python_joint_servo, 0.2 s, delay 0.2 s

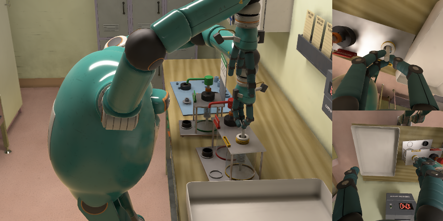R joints 4 139 33 86 139 -107 -67, 342 -351 450, 0 0 -100, 0 100 0, 126, tips 0 -75 146, 12 74 147, -12 74 147. L joints 123 12 -83 65 -70 90 2, 421 -150 213, 3 6 -100, 23 -97 -5, 0, tips 0 9 146, 12 -11 147, -12 -4 145. Torso joints 471. Base. Camera 1 -1374 868, 12 89 -43, 99 -13 0
right.servo_j([0.065, 2.423, 0.573, 1.499, 2.431, -1.872, -1.168])
right.gripper.move(0.126)
right.move_thumb(0.000, -0.075, 0.146)
right.move_index(0.012, 0.074, 0.147)
right.move_middle(-0.012, 0.074, 0.147)
left.servo_j([2.150, 0.201, -1.441, 1.135, -1.222, 1.569, 0.029])
left.gripper.move(0.000)
left.move_thumb(0.000, 0.009, 0.146)
left.move_index(0.012, -0.011, 0.147)
left.move_middle(-0.012, -0.004, 0.145)
torso.move(0.471)
base.move(0.000, 0.000, 0.000)

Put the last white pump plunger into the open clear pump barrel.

right.servo_j([0.066, 2.423, 0.573, 1.499, 2.431, -1.873, -1.167])
left.servo_j([2.147, 0.200, -1.442, 1.136, -1.221, 1.568, 0.029])
left.gripper.move(0.006)
left.move_thumb(0.000, 0.013, 0.145)
left.move_index(0.012, -0.015, 0.147)
left.move_middle(-0.012, -0.008, 0.145)
